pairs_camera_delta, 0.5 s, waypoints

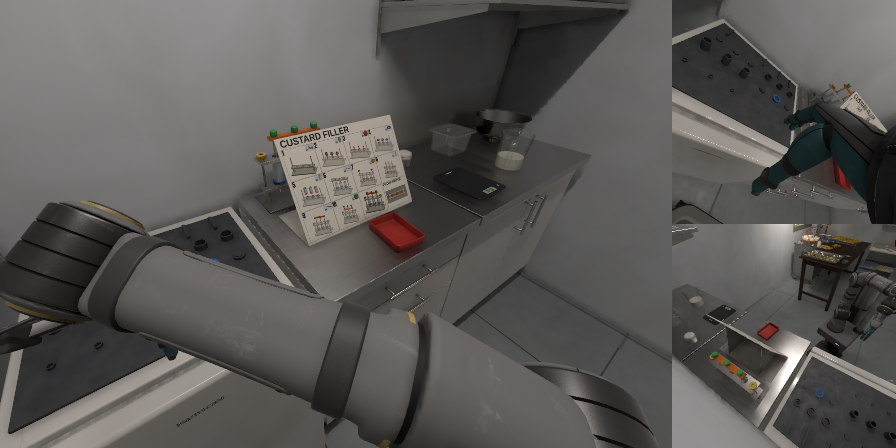R -208 121 375, 0 81 58, -31 -55 77, 81, tips 13 -10 103, 18 89 104, 3 89 105. Base. Head -18 35. Camera 524, 0 -82 -58

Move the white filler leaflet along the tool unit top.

position x=+0 y=+0 z=+0 rotation rx=-0.1 ry=+0.0 rz=+0.0 | base forward=+71 left=-130 turn_left=+7.5
